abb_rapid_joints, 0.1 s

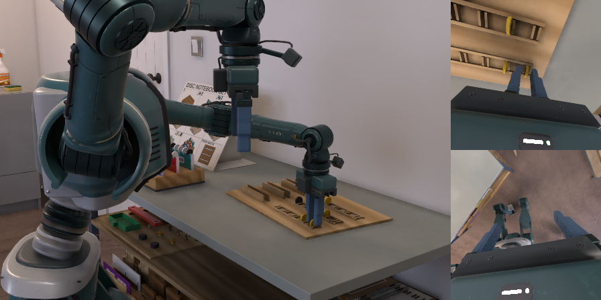R joints -13 134 49 123 -39 87 -124, 290 -200 338, 0 0 -100, 0 -100 0, 110. L joints 71 40 -78 86 -104 89 68, 515 220 32, 0 1 -100, 40 -91 -1, 20. Torso joints 353. Base. Camera 203 -1163 546, 6 97 -23, 100 -6 0
T_ROB_R: MoveAbsJ [-12.7,133.6,48.8,123.2,-39.2,87.3,-123.7], vmax, fine, tool0;
T_ROB_R: g_MoveTo 110.0;
T_ROB_L: MoveAbsJ [71.3,40.0,-78.0,85.8,-104.5,89.3,68.3], vmax, fine, tool0;
T_ROB_L: g_MoveTo 19.8;
Set_torso [353.1];
Set_base [0.0,0.0,0.0];

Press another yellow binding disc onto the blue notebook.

T_ROB_L: MoveAbsJ [71.3,40.0,-78.0,85.8,-104.6,89.2,68.3], vmax, fine, tool0;
